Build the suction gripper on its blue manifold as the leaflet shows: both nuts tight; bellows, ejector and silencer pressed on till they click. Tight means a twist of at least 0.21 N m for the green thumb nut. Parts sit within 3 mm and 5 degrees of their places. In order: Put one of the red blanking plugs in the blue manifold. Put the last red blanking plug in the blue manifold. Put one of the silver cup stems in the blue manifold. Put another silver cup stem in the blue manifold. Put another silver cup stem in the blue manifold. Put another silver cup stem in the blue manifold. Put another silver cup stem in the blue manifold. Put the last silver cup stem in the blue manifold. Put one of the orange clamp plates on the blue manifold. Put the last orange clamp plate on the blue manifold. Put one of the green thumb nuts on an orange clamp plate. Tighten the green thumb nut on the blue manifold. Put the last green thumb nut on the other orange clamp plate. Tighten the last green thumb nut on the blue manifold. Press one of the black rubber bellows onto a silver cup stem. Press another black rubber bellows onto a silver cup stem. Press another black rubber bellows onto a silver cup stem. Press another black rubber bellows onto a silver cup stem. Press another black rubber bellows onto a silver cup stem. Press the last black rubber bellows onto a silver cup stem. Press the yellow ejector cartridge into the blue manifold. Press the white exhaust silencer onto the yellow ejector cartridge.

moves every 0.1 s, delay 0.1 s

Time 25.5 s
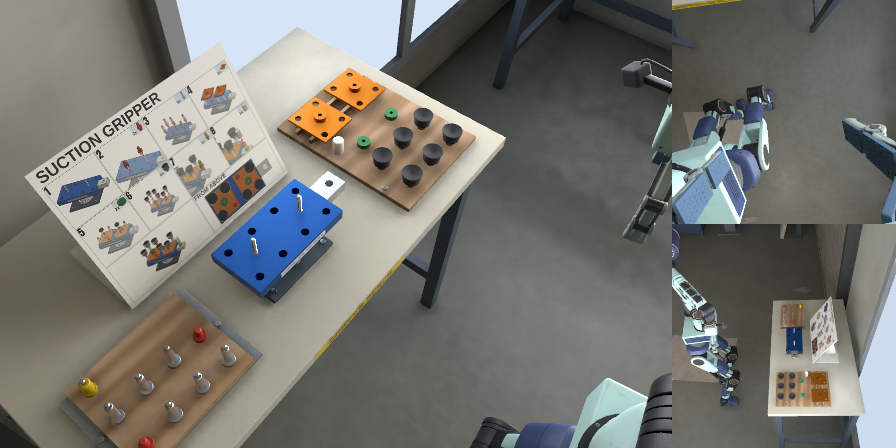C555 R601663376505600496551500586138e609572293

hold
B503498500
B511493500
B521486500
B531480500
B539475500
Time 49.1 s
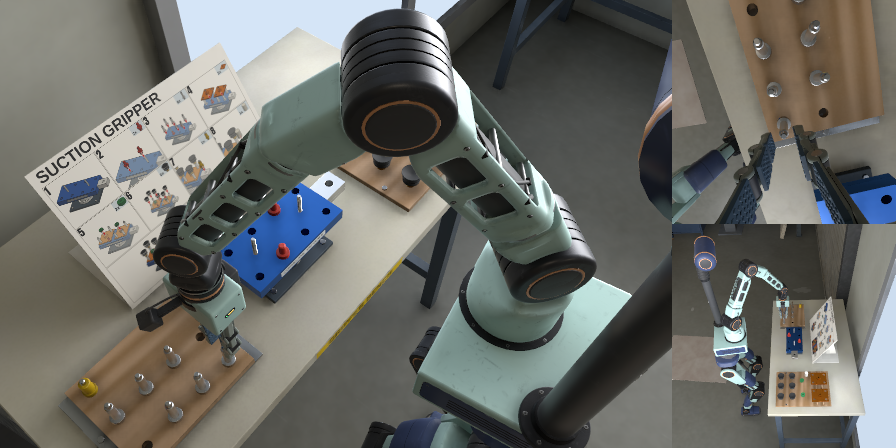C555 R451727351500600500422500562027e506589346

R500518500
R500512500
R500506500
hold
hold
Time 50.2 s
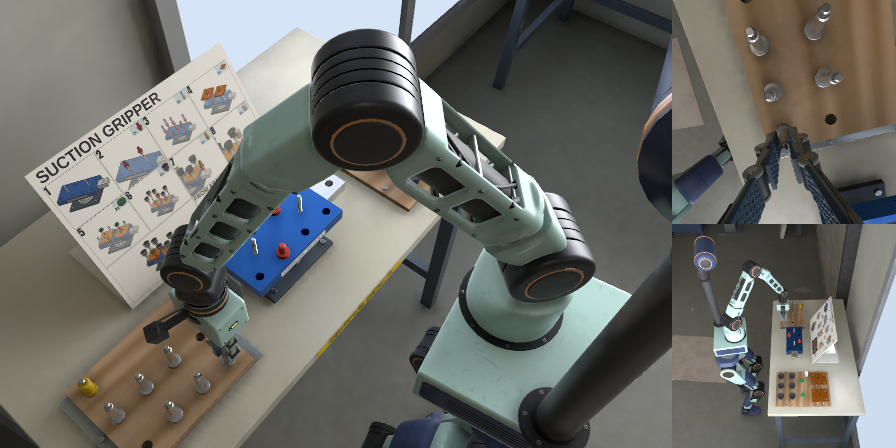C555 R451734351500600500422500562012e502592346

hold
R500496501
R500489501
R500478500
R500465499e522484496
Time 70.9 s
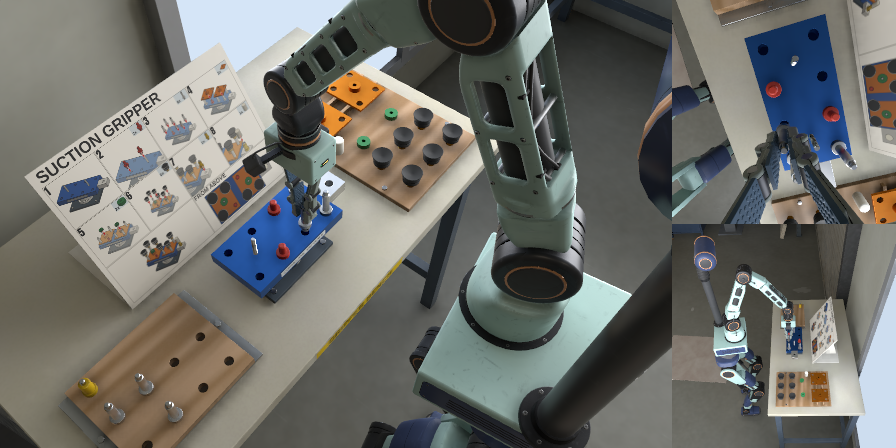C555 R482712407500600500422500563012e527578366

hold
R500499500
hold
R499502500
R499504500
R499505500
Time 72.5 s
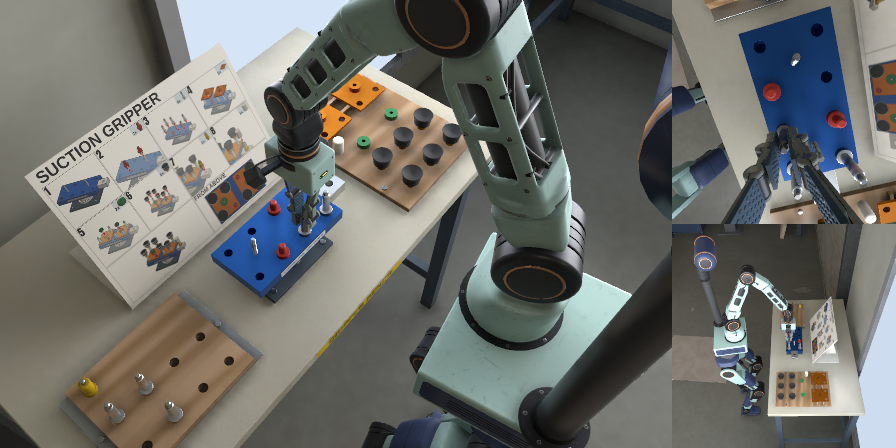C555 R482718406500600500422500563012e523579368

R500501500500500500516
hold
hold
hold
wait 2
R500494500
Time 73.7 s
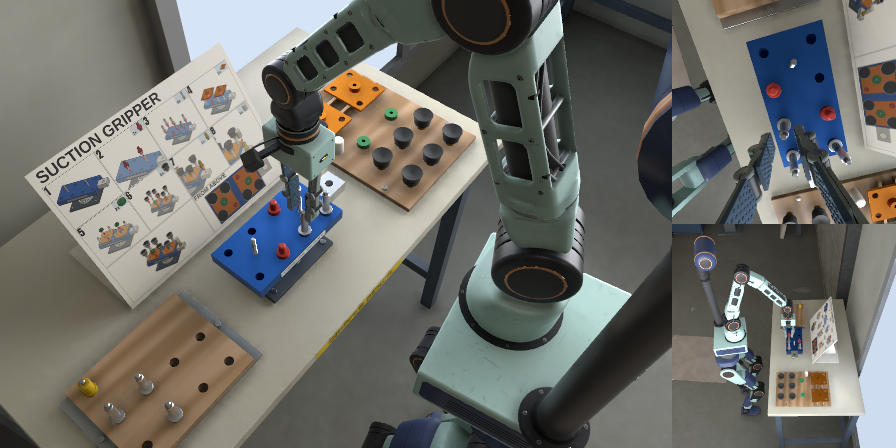C555 R481703406499600500422499563028e535574363

R467488466
R463498461
R463504461
R463507461e476508489
R463509461e475509487
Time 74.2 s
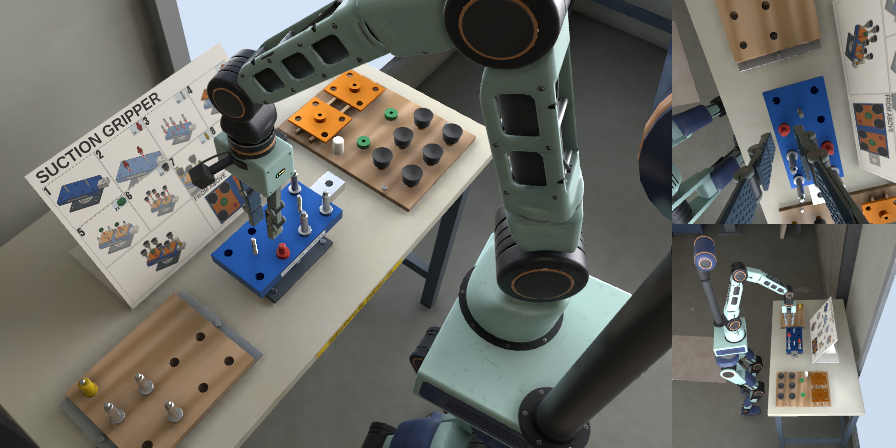C555 R466698389500600500422500563028e530576359

R464510462
R464511462
R463512462
R463514461
R464515462
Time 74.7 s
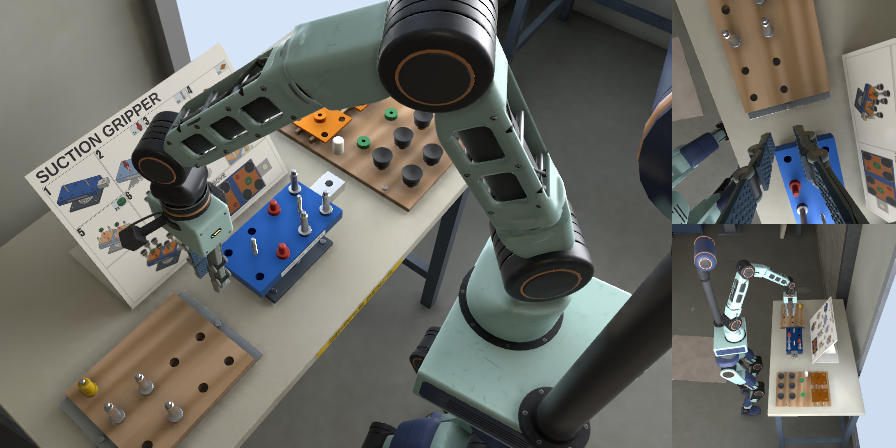C555 R444705365501600500422500563028e512584351

R464516462
R465517463
R466520465e473525482
R467523467e473528481
R474523473
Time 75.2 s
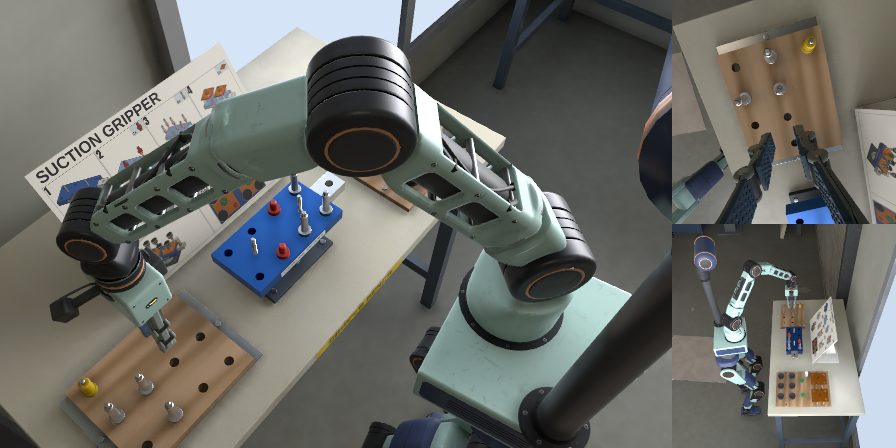C555 R425715345501600500422501563028e497598341

R484520483
R492514493
R497506499
hold
hold
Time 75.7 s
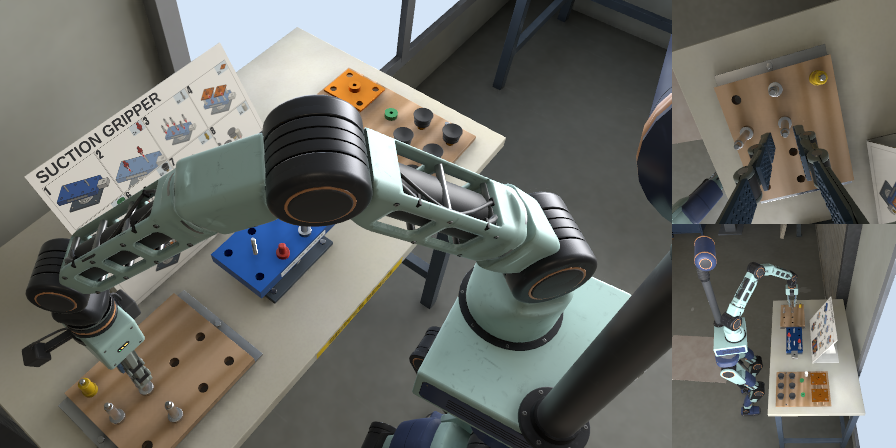C555 R419723338500600500422500562028e492603339

R500500500
R500504500
R500510500
R500517501
R500522501
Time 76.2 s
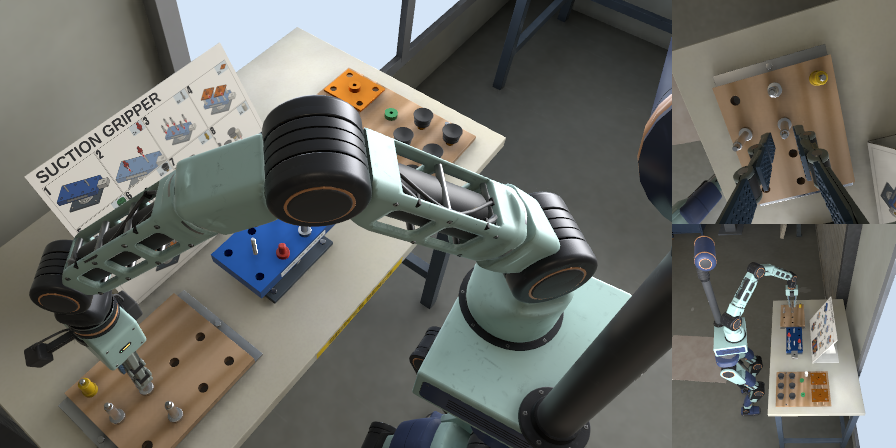C555 R419726338500600500422500562028e491605339

R500521500
R500515500
R500508500
R500503500
R500501499
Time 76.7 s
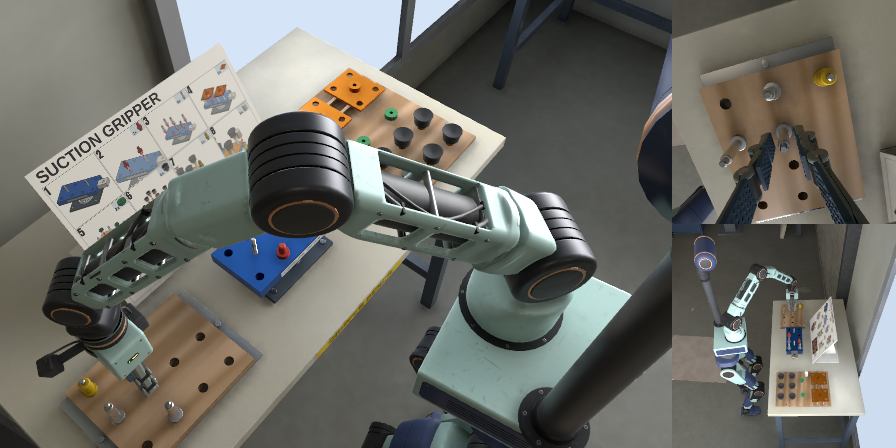C555 R419734338500600500422500562028e488608339

hold
hold
R500500500500500500472
hold
hold
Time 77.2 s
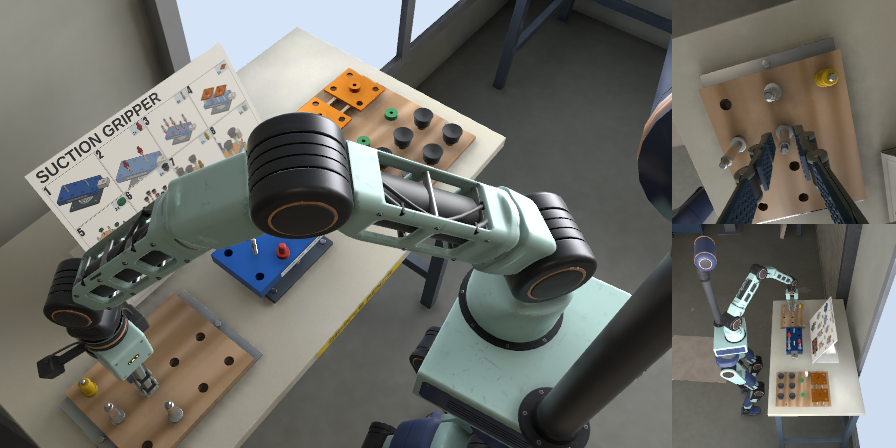C555 R419734338500600500422500562018e488608339

hold
hold
hold
R500496500
R500489500
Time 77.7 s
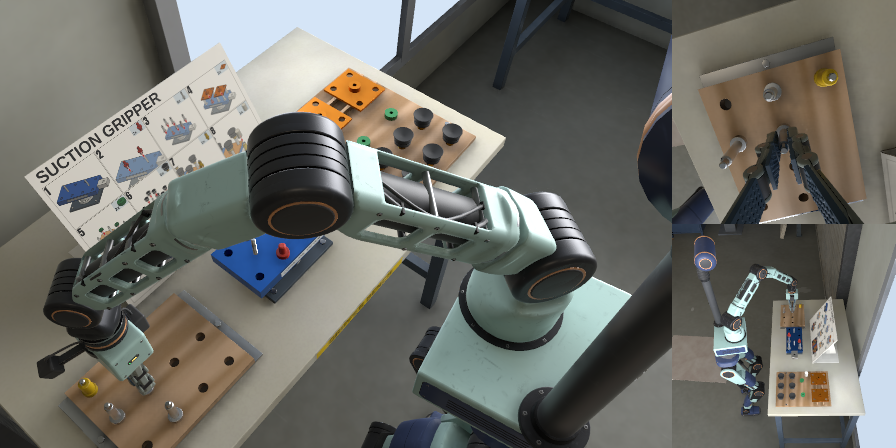C555 R419734338500600500422500562012e488608339

R500477500
R500464500
R505459509
R514462523
R521471535
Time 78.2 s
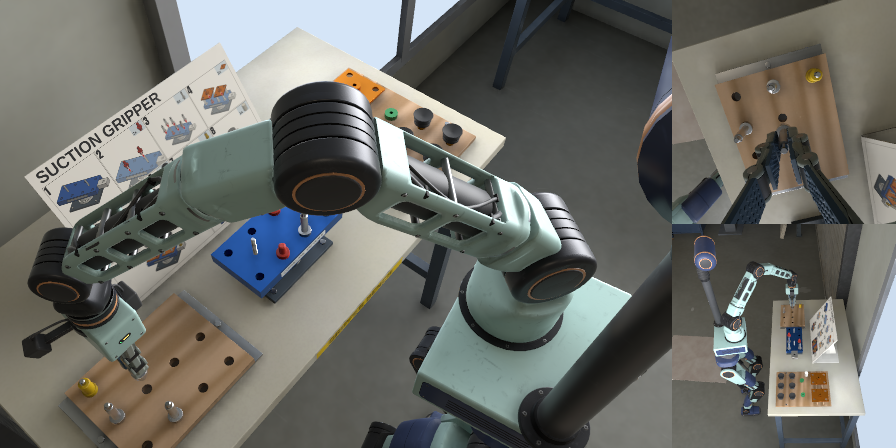C555 R421716342499600500422500562012e496598342

R524477541e521478516
R526482543e520481515
R527485545
R526489545
R526491546
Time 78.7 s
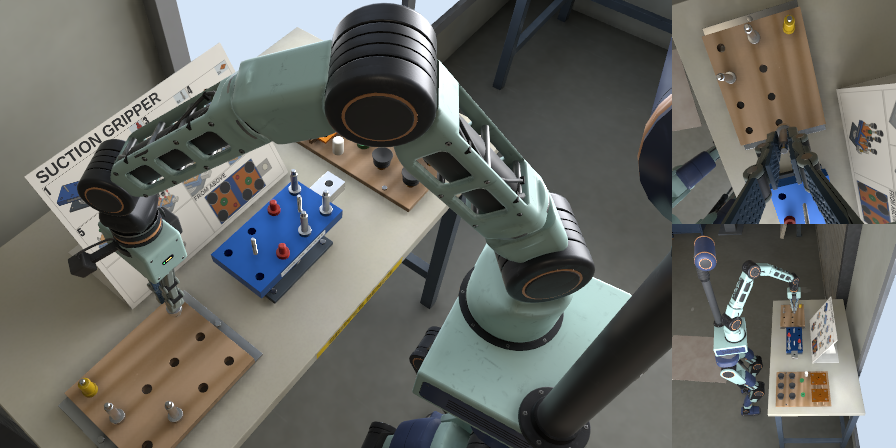C555 R435706366499600500422500562012e508587352

R527492546
R528494545
R527498545
R527501546
R526506545
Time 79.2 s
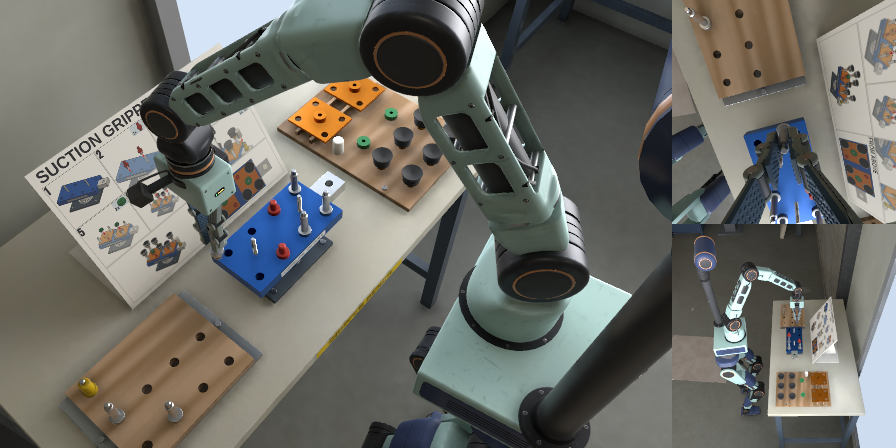C555 R449704392500600499422500562012e515583362

R525513542e500502514
R519518533
R510519519
R505514508
R502507502
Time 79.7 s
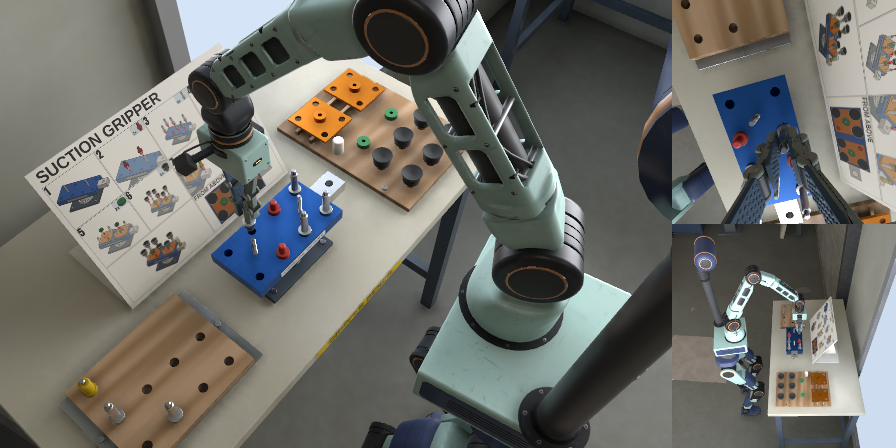C555 R458712407500600500422500563012e513585368

hold
hold
R499501499
R499503499
R499504500
R500505500
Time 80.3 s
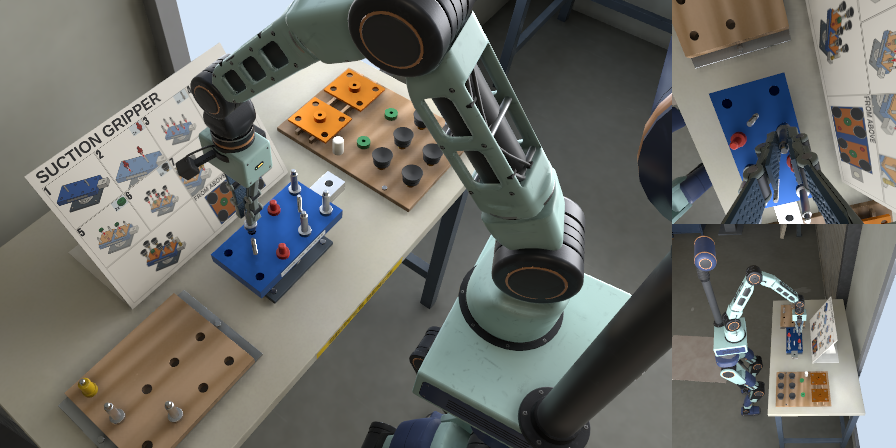C555 R458713406500600500422500563012e513585368

R500505500
R500505500
R500505500
R500505500
R500505500
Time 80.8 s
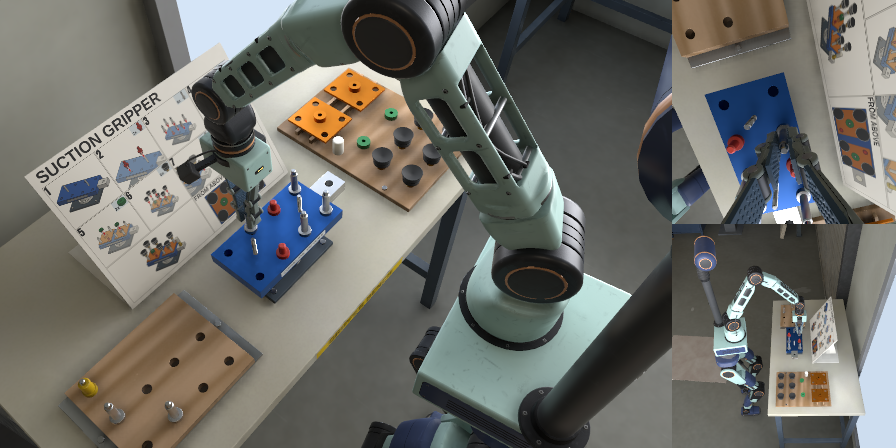C555 R458716406500600500422500563012e511586369

R500505500
R500504500
hold
hold
R500500500
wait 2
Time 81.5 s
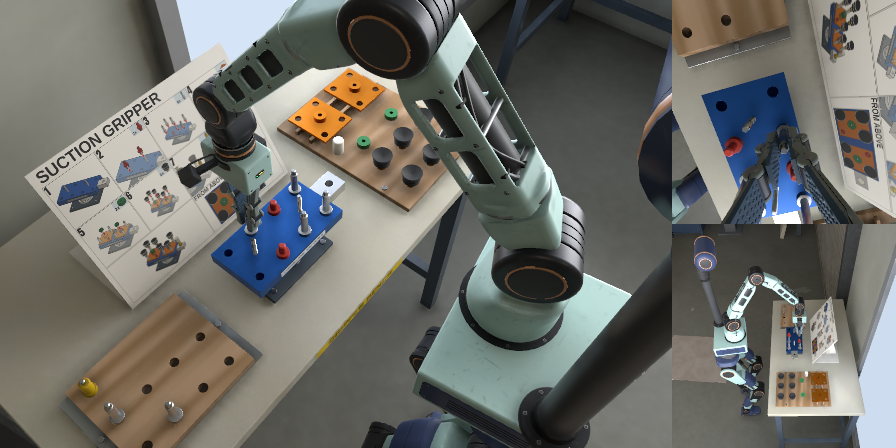C555 R458718406500600500422500563012e511587370

hold
R500500500500500500516
hold
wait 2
R500496500
R500486500
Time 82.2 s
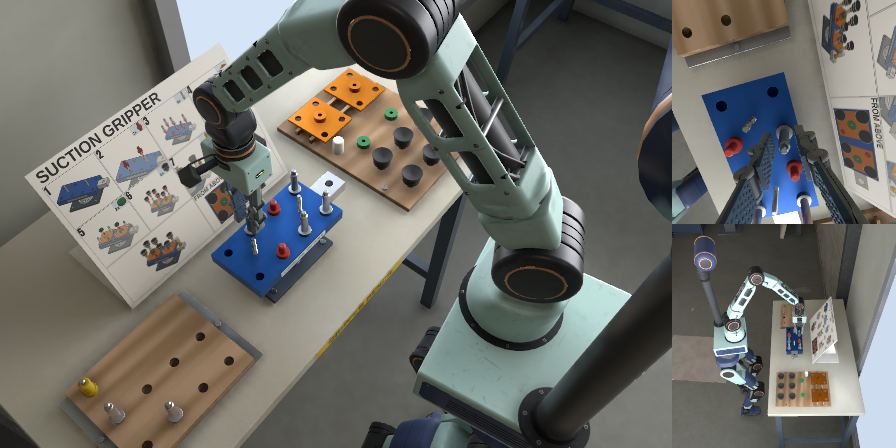C555 R458718406500600500422500563028e511587369

R500473500
R500459499
R497456490
R491469471
R485487456
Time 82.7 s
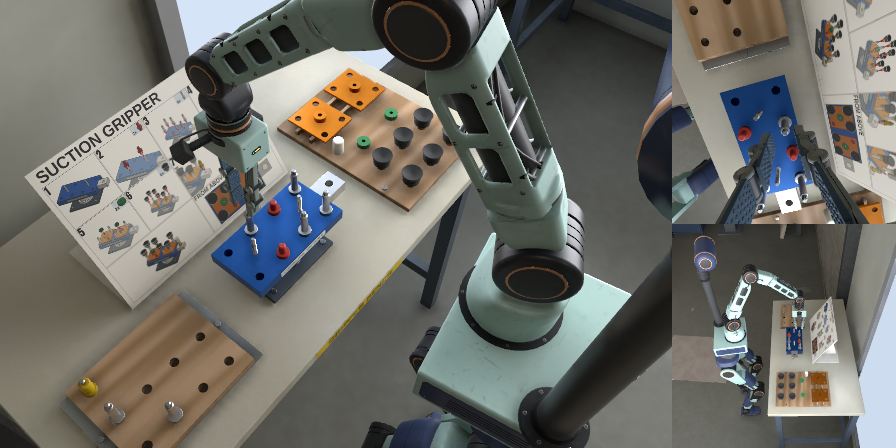C555 R457700403499600500422499563028e521580364

R482500448
R482506447
R483509449
R483510448e489505481
R483512449
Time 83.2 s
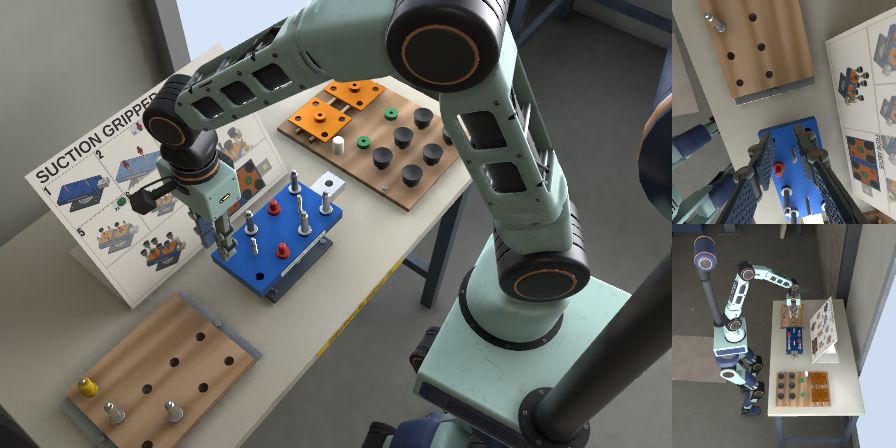C555 R448701375500600500422500563028e518581355

R483514449
R483515449
R483517449
R483519450
R484521452
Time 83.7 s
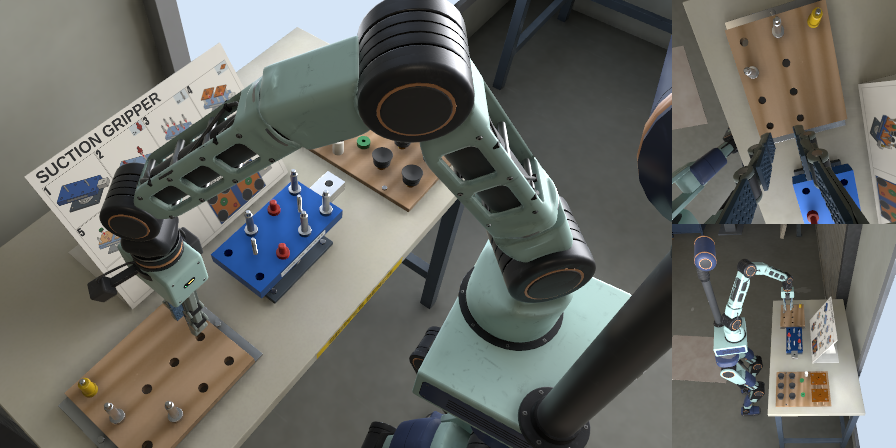C555 R439709347500600500422500563028e509587344

R485523455
R487525462
R491523474e486515484
R496517487
R498507496
